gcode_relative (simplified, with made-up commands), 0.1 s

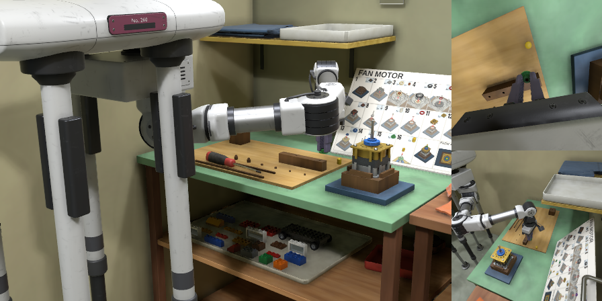R 756 -130 850, -1 0 -100, -14 -99 0, 14. Base. Camera -696 -983 1309, 73 62 -27, 64 -77 -2

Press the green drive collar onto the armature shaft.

G91 G1 X-6.9 Y-15.3 Z15.8 A0.0 B-0.1 C-1.7 S0.2
